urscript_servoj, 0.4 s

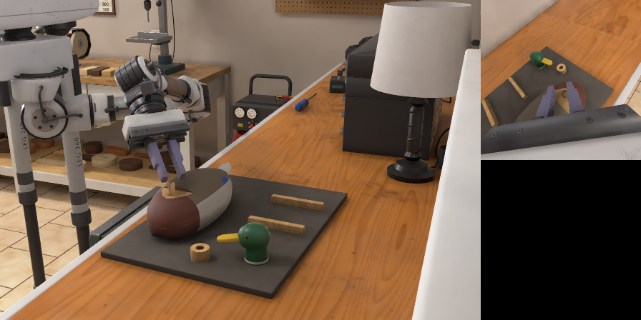R joints -57 89 66 126 112 74 -46, 762 -92 1147, 70 -31 -65, -40 -92 0, 23. Torso joints 674. Base. Camera 1457 -775 1508, -59 74 -33, 79 62 -1
servoj([-0.9893, 1.5564, 1.1582, 2.1916, 1.9546, 1.2964, -0.8034])
rq_move(202)
set_torso([0.674])
set_base([0.000, 0.000, 0.0000])

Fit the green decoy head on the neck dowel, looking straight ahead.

servoj([-0.7998, 1.6743, 1.2155, 1.9006, 1.9325, 1.4275, -0.9197])
rq_move(102)
set_base([0.000, 0.000, 0.0001])
